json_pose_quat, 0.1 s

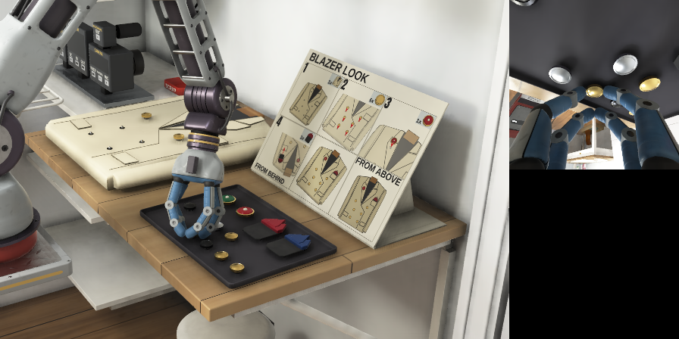R 631 -82 28, -35 -29 -89, 64 -77 0, 23, tips 18 -18 147, 18 21 147, -18 7 147, -18 -7 147. Camera -33 -1248 744, 52 75 -40, 83 -56 3
{"arm": {"position": [0.631, -0.082, 0.028], "rotation": [0.077, 0.915, 0.331, -0.217], "gripper": 0.023, "thumb": [0.018, -0.018, 0.147], "index": [0.018, 0.021, 0.147], "middle": [-0.018, 0.007, 0.147], "ring": [-0.018, -0.007, 0.147]}}

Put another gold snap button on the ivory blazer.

{"arm": {"position": [0.630, -0.082, 0.025], "rotation": [0.076, 0.914, 0.332, -0.219], "gripper": 0.005, "thumb": [0.018, -0.005, 0.142], "index": [0.018, 0.003, 0.140], "middle": [-0.018, -0.009, 0.138], "ring": [-0.018, 0.009, 0.138]}}
